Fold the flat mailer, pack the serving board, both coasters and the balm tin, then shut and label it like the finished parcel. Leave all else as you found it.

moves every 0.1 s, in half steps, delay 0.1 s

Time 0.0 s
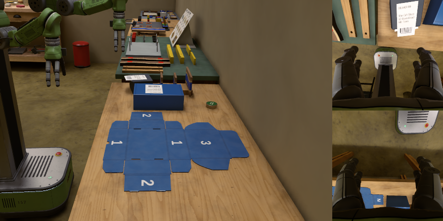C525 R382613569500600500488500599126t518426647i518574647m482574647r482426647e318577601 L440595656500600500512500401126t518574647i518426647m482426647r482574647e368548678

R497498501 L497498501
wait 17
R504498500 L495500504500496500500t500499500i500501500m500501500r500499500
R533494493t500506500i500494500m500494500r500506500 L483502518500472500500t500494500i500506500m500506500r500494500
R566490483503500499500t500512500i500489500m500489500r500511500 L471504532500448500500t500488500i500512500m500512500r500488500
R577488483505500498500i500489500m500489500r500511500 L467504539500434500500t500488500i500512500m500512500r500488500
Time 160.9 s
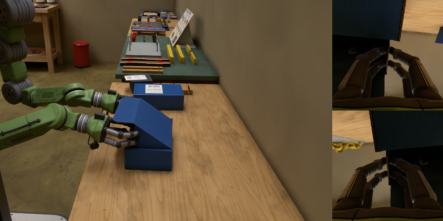C525 R480622460598517493508493599000t518493646i518507646m482509646r482495646e347620435 L480622513599516502497507600000t518507647i518494646m482492647r482506646e349620544

Rt500499500r500499500 L500502500499500497500t500501500m500499500r500501500
Rt500498499i500502499m500502500r500499499 Lt500502499i500498499m500498500r500501499
Rt500498499i500502500m500503500r500499499 Lt500502499i500497500m500498500r500502499
Rt500495499i500506500m500506500r500494499 Lt500505499i500494500m500493500r500505499
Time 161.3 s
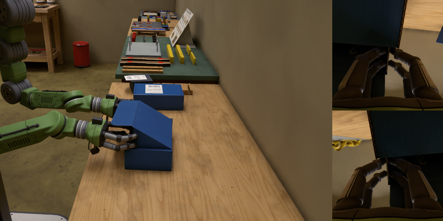C525 R479624460599512494507492599002t518491647i518508646m482510646r482492647e346620434 L480624513599512501498507600002t518510647i518493646m482491647r482509647e348620545

Rt500489499i500512500m500511500r500487499 Lt500510499i500489500m500489499r500512499
Rt500487500i500511501m500511500r500486500 Lt500513499i500488500m500489499r500512500
Rt500490500m500507500r500491501 Lt500508500r500509501
Rt500497501 Lt500502500m500496500r500504501
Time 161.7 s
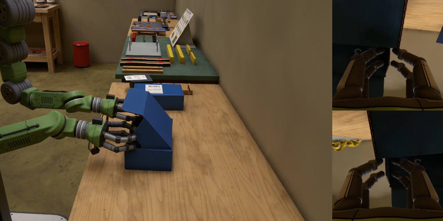C525 R479624460599512494507492599022t518480646i518518646m482519646r482482646e346620434 L480624513599512501498507600020t518520646i518483646m482482646r482518646e348620545

Rt500502500
hold
L497500501
hold
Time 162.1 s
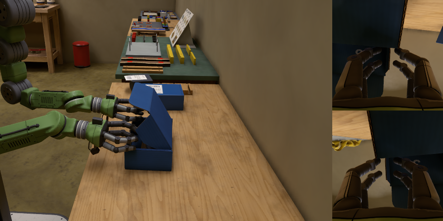C525 R479624460599512494507492599027t518478646i518521647m482522646r482478647e346620434 L480624513599512501498507600028t518522646i518478647m482479646r482522647e348620545

hold
hold
R476482498494498511500i500501500 L476480503503502511500
R457466495491494520500t500499500i500502500m500501500r500499500 L459464505509504521500t500501500i500499500m500498500r500501500
R457460491491492525500 L459458508510506524500
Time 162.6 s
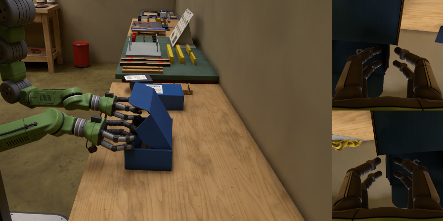C525 R478623460599515494507494600027t518478646i518521647m482522646r482478647e345619434 L479623513599515501498506600028t518522646i518478647m482479646r482522647e347620545

R475460484492494523500 L476460514508506523500
R488454475492492527500m500501500 L490454527510506528500r500501500
R495448468491490534500t500502500i500497500m500498500r500504500 L495446531511508533500t500503500i500496500m500497500r500504500
R498450470489488533500i500496499m500497499r500504499 L493448526511510533500t500509500i500491500m500492500r500509500
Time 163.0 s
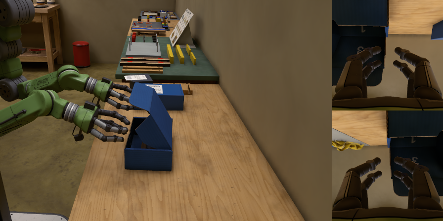C525 R471613456594535499501501600029t518477646i518523647m482523646r482477647e342617434 L472613517593536498503499600030t518523646i518477647m482477646r482523647e346617545

R499460472489488528500t500506498i500490497m500491497r500510497 L491456516510508528500t500513500i500486500m500487500r500514500
R500476479490490522500t501500500i500499500m500500501r500501500 L490470506507504520500t500511500
R500488484491492516500t500503499i500495499m500495499r500506499 L489482499505502512500
R502494488493492512500t500499501i500503501m500502501r500497501 L489490492504500509500
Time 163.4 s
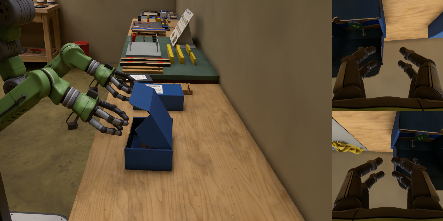C525 R471607451586551503493507600019t518481645i518516645m482517645r482484645e352615439 L471606520586551496508494599052t518535646i518466647m482467647r482534647e354615541

R506498485493488512500t500502500i500497499m500497499r500503499 L486490488506500510500
R512502482491482516500t500500501i500503501m500502501r500497501 L480482482509502514500m500499500
R516506475489476521500t500500501 L476472478511504517500
R521506473488472523500 L475462475510506519500
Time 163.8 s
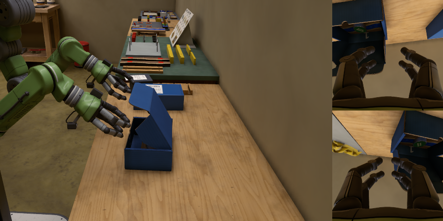C525 R473607448579561509480512597019t519482646i518517646m482518646r482483646e359613440 L467603517581559498510490599057t518537646i518463647m482464646r482537647e358614540

R523508474488470523500 L478454477510508519500
R525508479488470523500 L484452475512512520500
R526510482488470523500 L490452472512514520500
R526510485490468522500 L501452469512518520500
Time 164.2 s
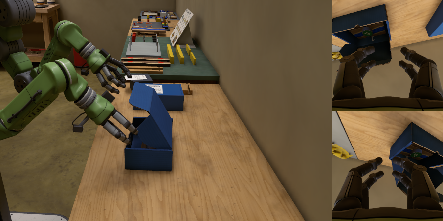C525 R477609443567573517461514591022t518481647i518519646m482519646r482482647e373609438 L464595512573568498517484597058t518537646i518463647m482463646r482537647e368607535

R530510487491466520500 L510456465512522520500
R532512492492466519500 L517462459513526518500
R531514497491466518500 L525468459513528518500
R530516498491468516500 L529474459516530517500
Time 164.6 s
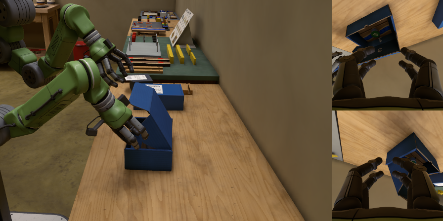C525 R483612441549583526438512578022t518481647i518519646m482519646r482482647e388602435 L465587505562578495534479592058t518537646i518463647m482463646r482537647e380596530

R529514502492468514500 L530478462516532517500
R527514505493468512500 L532486463515534515500
R526510507494470511500 L532490465514534512500
R524510511494472511500 L531492467514534512500
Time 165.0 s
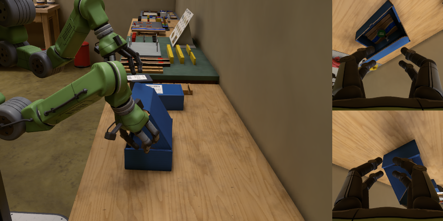C525 R490616441531589532419508558022t518481647i518519646m482519646r482482647e401595433 L473582495549587491559475576058t518537646i518463647m482463646r482537647e391583525

R521510511495472509500 L531494469514534512500
R521510511494472506500 L531496469515534510500
R519510510494474506500 L530496470516534509500
R518508512494474506500 L527496471516534509500
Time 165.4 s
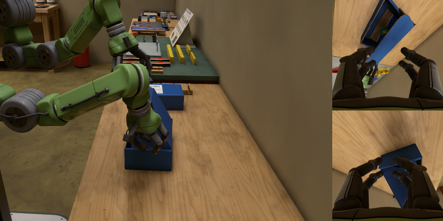C525 R494619443520592534409504542022t518481647i518519646m482519646r482482647e410588432 L479582489539591490576474559058t518537646i518463647m482463646r482537647e400573520

R517508514495476504500 L526498473515534506500
R516508513496476503500 L525500475515536506500
R515508515496476503500 L525498475515536506500
R515504515496478503500 L524498477517534507500
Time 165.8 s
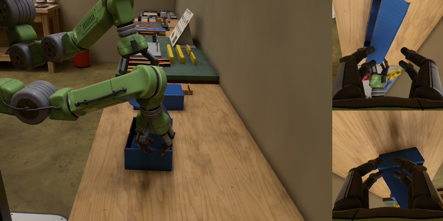C525 R498621446509594534403501522022t518481647i518519646m482519646r482482647e417582433 L485582482530595492591474531058t518537646i518463647m482463646r482537647e407565516

R513506514495478502500 L524500477518534505500
R511506513496478500500 L523500478516532504500
R511504513496480500500 L519500481514528503500
R507502508497488501500 L511498488509520500500
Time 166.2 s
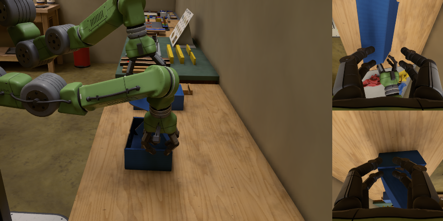C525 R501623448503595532400500508022t518481647i518519646m482519646r482482647e423577435 L490582478525597497597475508058t518537646i518463647m482463646r482537647e414557511

L503498495504510500500
hold
R496496503
hold
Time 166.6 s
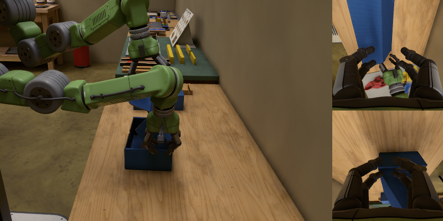C525 R502623449500595531400500502022t518481647i518519646m482519646r482482647e425575435 L492582476524597500597476498058t518537646i518463647m482463646r482537647e415554509

hold
hold
hold
L498500504
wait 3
R499516511500498500500 L491512504
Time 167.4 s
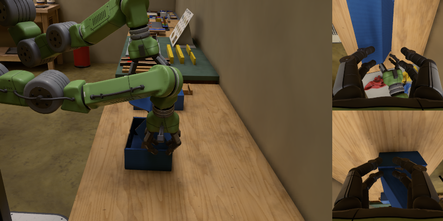C525 R502623449501595531400500503022t518481647i518519646m482519646r482482647e425575435 L492582476524597500597476498058t518537646i518463647m482463646r482537647e415554509

R501532519 L484524505
R500536516498498499500 L485526503501500498500
R499526506499498497500 L489522503
R496516503 L485532503
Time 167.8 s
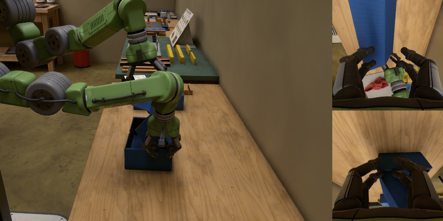C525 R503629452500595530400500501022t518481647i518519646m482519646r482482647e426577436 L490586476524597500597476498058t518537646i518463647m482463646r482537647e413558510

L480544503
R497510501 L481550501
R497510501r500499501 L483552502
L485552503
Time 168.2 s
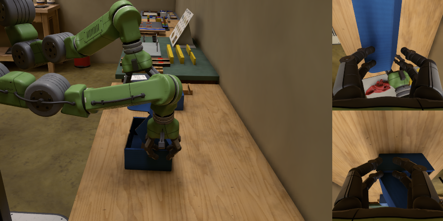C525 R503630452501595531400501501022t518481647i518519646m482519646r482481646e425578436 L487594477525597500597475498057t518537646i518464646m482464646r482537647e410565511

Rm500500501 L487552502499500497500
L490552501499500493500
L493554501499500488500
Rm500501502 L502556501499500488500
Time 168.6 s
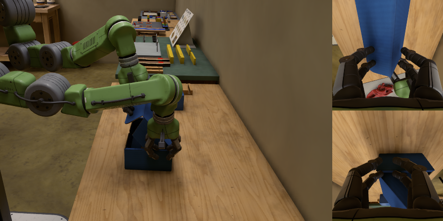C525 R503630452501595531400501501022t518481647i518519646m482519646r482482646e426578436 L485603477526597500597474498058t518537646i518463646m482463646r482537647e406574513

L508554502499500490500m500500501
L508544502499500493500
L504534502499500493500m500501501
Rr500498501 L495534502499500488500i500502500m500502500
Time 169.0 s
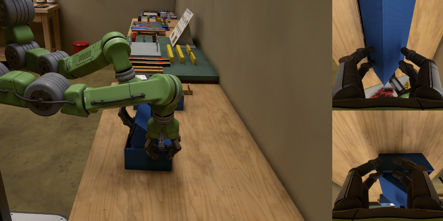C525 R503629452501595531400501501022t518481647i518519646m482518646r482481647e426578436 L485615477533594499594467498060t518537646i518461646m482461647r482537647e402583514

L486538501500500487500i500503500m500503500
Rm500502501 L481532501500500496500
L478524502500500509500t500504501i500500501m500499500r500503500
L480520503501500523500t500504501i500499501r500503500
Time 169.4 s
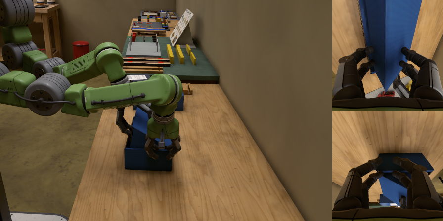C525 R503629452501595531400501501022t518481647i518519646m482518647r482481647e426578436 L482621477538592499592462498061t518538646i518461646m482461647r482539647e397589516

Rm500503501 L481518501503500533500t500503500i500498500m500498500r500503500
L481518501500500538500t501505500i500494500m500495500r500505500
L481520501500500538500m500495500
L483522502500500538500t501502500
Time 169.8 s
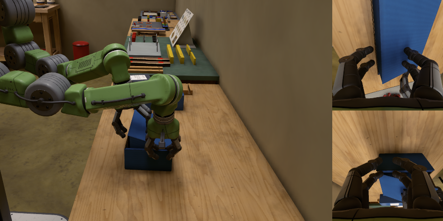C525 R503630452501595531400501501022t518481647i518519646m482519646r482482646e426578436 L478625477520598500598480498070t518545647i518459647m482459647r482546647e402584515

Rm500502502r500497501 L486520501502500535500r500498500
L490514501501500523500t500497499i500504499m500504499r500494500
Rr500496501 L495508502501500512500t499492499i500511499m500511499r500487500
Lt499488499i500518498m500517498r500480500
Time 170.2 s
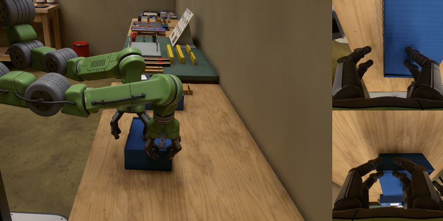C525 R503630452501595531400501501022t518481647i518519646m482519646r482482646e426578436 L475629477497600500600503498075t519547647i518456647m482456647r482551646e409578513

Lt500501500i500496500m500496500r500494501
Lr500497501
hold
Rm500504502 Lm500494500r500502501
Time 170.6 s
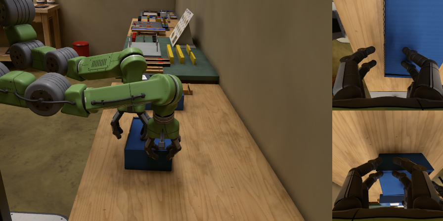C525 R503629452501595531400501501022t518481647i518519646m482518646r482481646e426578436 L475628477496600500600504498066t519542646i518461647m482461646r482543646e410578513

hold
R496498498 L499492502r500502501
R497468489 L500464504
R496448486t500495500i500505500m500509501r500494500 L502444505
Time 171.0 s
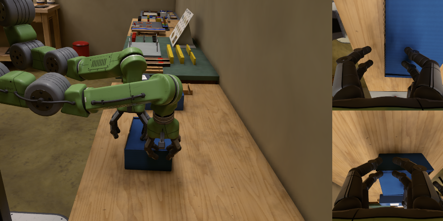C525 R503629451501595531400500501022t518481647i518519646m482519647r482480647e426578436 L474628477496600500600504498074t519545646i518455646m482455646r482544647e410578513

R492452493t500493500i500507500m500507499e499474497 L502448508e507478499
R486472506499498497500m500504498 L501468514502502501500
R485482515 L506478519
R478486532500496496500 L517480536502506501500
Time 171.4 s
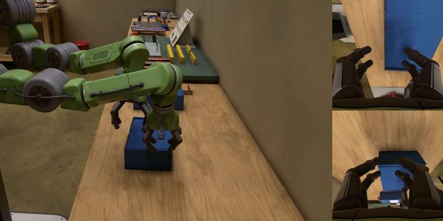C525 R502621450501595531400501500033t518475647i518524647m482526647r482475647e425574436 L475619478495600501600505498074t519545646i518455646m482455646r482545647e411573513

R464486558499492493500 L536472565502510501500
R451486583499490488500 L546464588504512502500
R442484596499490486500 L551454600504512500500
R438488598499490486500 L551446600504512500500
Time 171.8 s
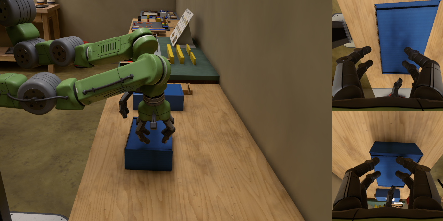C525 R496619460506595531400507496036t518474647i518526647m482526646r482474647e417579441 L482614490494600502599506492074t519545646i518455646m482455646r482545647e415567517

R438490598499490486500 L552440598504512497500e540454535
R439496597499490488500 L552440596502512496500e539460537
R440498599499490488500 L553438595501512494500e539460537
R441500597499492488500e475514521 L552432594501510494500e540458540
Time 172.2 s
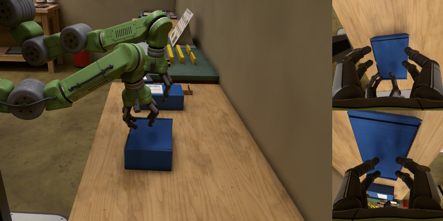C525 R483617481514594530402518489036t518474647i518526647m482526646r482474647e404588449 L493602511495600505598506483074t519545646i518455646m482455646r482545647e423557525

R441502597498492487500e476508519 L550430593499508493500e542462541
R438504598498492487500e454520530 L550426588499508490500
R438506598498492487500 L549426586497508489500
R439506597498494487500 L549420581498506487500
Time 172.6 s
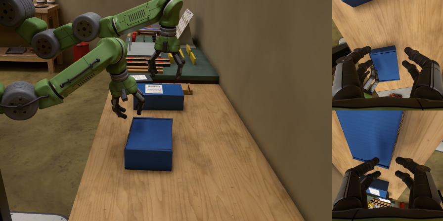C525 R471617501521593529405526483036t518474647i518526647m482526646r482474647e394592455 L505588530499600504597501477074t519545646i518455646m482455646r482545647e431548533

R442506598499494488500 L550414577497504485500
R442508598499496490500 L550412568497504485500
R442508598497496489500 L548406558495504484500
R443506597497496489500 L544404537494502481500
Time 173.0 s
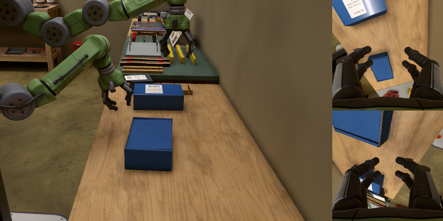C525 R459619522527592528408534478036t518474647i518526647m482526646r482474647e387596462 L516571547508600501596493473074t519545646i518455646m482455646r482545647e438534542

R447506594496496491500 L534406509495502479500
R451504587498496492500 L524416481494500481500
R456504576498496492500 L511430458494500481500
R459502576498498492500 L502448442494500481500
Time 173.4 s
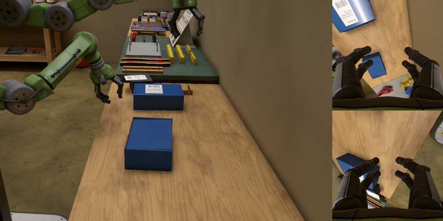C525 R449620542533591526412539475036t518474647i518526647m482526646r482474647e384595471 L524552551520598497594480472074t519545646i518455646m482455646r482545647e441522546

R464502567497500494500 L495474450
R478500540e497490523 L493490476498500495500e494504490
hold
L496500498
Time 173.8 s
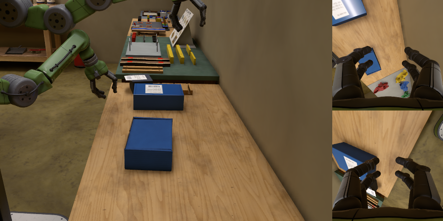C525 R442621555537590523413542473036t518474647i518526647m482526646r482474647e382593479 L525545542529596495592471473074t519545646i518455646m482455646r482545647e439523542

hold
hold
hold
hold
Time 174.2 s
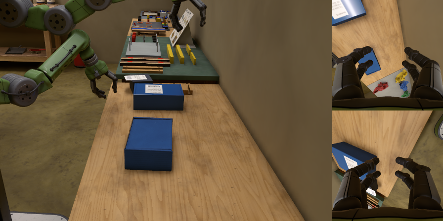C525 R442621556537590524413542473036t518474647i518526647m482526646r482474647e382593479 L525545542529595494592470473074t519545646i518455646m482455646r482545647e439523542

R497498496 L494498494
hold
hold
hold
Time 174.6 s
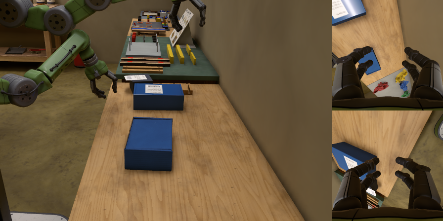C525 R442621555537590524413542473036t518474647i518526647m482526646r482474647e382593479 L525545542529595494592470473074t519545646i518455646m482455646r482545647e439523542

R521492457501504503500t500502500i500498500m500498500r500502500 L495498497
R541486415503508506500t500504499i500495499m500495499r500506498
R552484396504510509500t500501500i500498500m500498500r500502500
R552484396502510508500 L497500494t500497500i500503500m500503500r500498499
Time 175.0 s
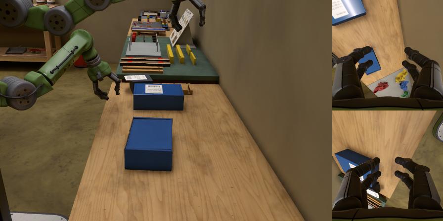C525 R446619547535590524412541476033t518476647i518524646m482525646r482476647e383594475 L525545542529595494591470473074t519545646i518455646m482455646r482545647e439523542

R553484397501510507500 L493508496500498500500t500491500i500509500m500509500r500492499
R551486400501510507500 L485520499498496499500t500488500i500512500m500512500r500488500
R548486408501510507500 L469546499499492497500t500488500i500512500m500512500r500488500
R544486415501510507500 L454570496500488496500t500488500i500512500m500512500r500488500
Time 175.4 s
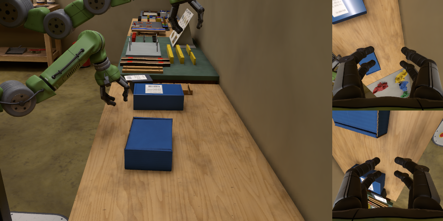C525 R459616524531592523408535484032t518476647i518523646m482524646r482476647e387594465 L523548541530595494592470475056t519536646i518464647m482464646r482537646e438526542

R542486414501510507500 L445588493498484495500t500499500i500503500m500503500r500498500
R545484408502510505500 L439594492498482495500t500495499i500508498m500508498r500492498
R546486407502510505500 L436596493498482495500t500497500i500503500m500503500r500497500
R548486408502510508500 L438598494498482495500t500497500i500503500m500503500
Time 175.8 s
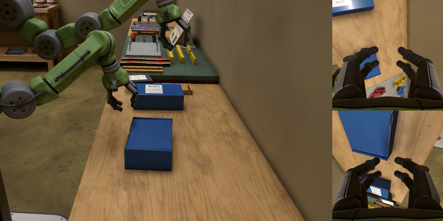C525 R467614508528593523405531490032t518476647i518523646m482524646r482476647e391593459 L514564541535594497592465484043t519530646i518471646m482471646r482531646e429550540

R548486408502510508500 L439600495498482495500t500501501i500499501m500499501r500502501
R548484408502510505500 L439602495500484496500t499500500i500501500m500501500r500499500
R548484408502510505500 L440600493500484496500t500495499i500508498m500508498r500492498
R546486407501510507500 L440600493498482495500t500499500i500501500m500501500r500498500
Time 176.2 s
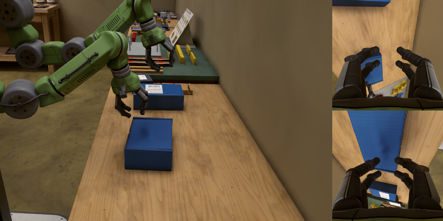C525 R479611486524594523403526498032t518476647i518523646m482524646r482476647e398589453 L500587539540592501592460497038t518527646i518474646m482474646r482528646e415574539

R546486407501510507500 L439600495498482495500i500499501m500499501
R548486408502510505500 L438600494498482495500
R547486409502510505500 L439598495498482495500
R547486409501510507500 L442598494498482495500i500499500m500499500
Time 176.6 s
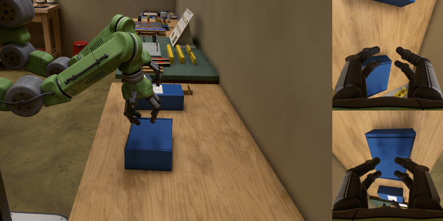C525 R489608467521595523402520505032t518476647i518523646m482524646r482476647e406584446 L488608538544589506589455510036t519526646i518474647m482475647r482526646e399594537

R532488433500508504500 L457570495500488496500
R512494470 L479530498
R500498496
L499498502
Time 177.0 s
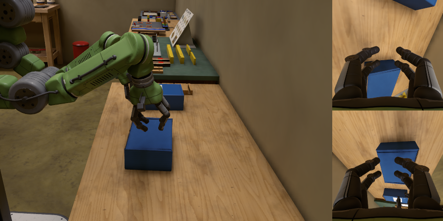C525 R495607456519596523402517510032t518476647i518523646m482524646r482476647e413579441 L481619537546588509587453516036t519526647i518474647m482474647r482526646e386605537

hold
B499503500
B497511501
L497498501 B494521503
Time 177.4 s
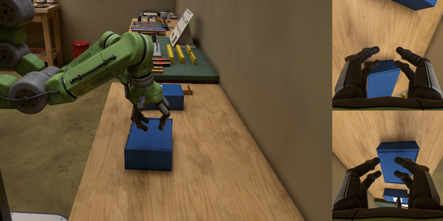C525 R495607456519596522402517510032t518476647i518523646m482524646r482476647e413579441 L481620538546588509587453516036t519526647i518474647m482474647r482526646e386604537

R495496509500500500500 B491531505
B488541506
B486549507
B485556507
